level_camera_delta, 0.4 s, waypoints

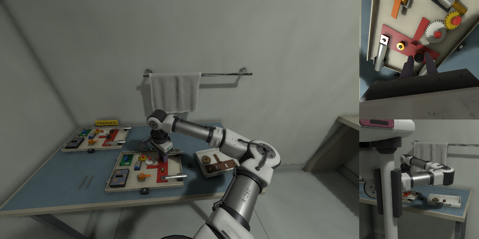R -83 484 382, 1 100 0, -72 1 70, 29. Base. Camera 520, 0 56 83, 100 0 0

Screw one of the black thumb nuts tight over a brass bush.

R499500500500387500500 B500500500
